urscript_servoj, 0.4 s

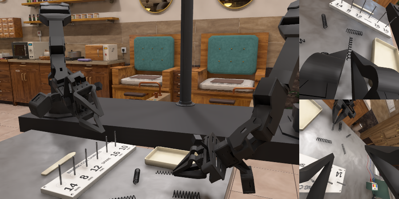R joints 36 19 106 91 24 5, 460 -78 146, 37 77 -52, 54 28 79, 66. L joints 27 35 103 82 46 62, 439 109 34, 2 -81 -58, -99 -9 9, 7. Camera 993 227 333, -93 -31 -22, -31 95 -1
servoj([0.6291, 0.3352, 1.8459, 1.5809, 0.4154, 0.0899]) # right
rq_move(0) # right
servoj([0.4798, 0.6022, 1.7961, 1.4301, 0.8012, 1.0736]) # left
rq_move(227) # left

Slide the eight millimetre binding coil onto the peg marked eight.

servoj([0.5604, 0.5172, 1.8109, 1.5765, 0.6731, 1.2711]) # left
rq_move(246) # left
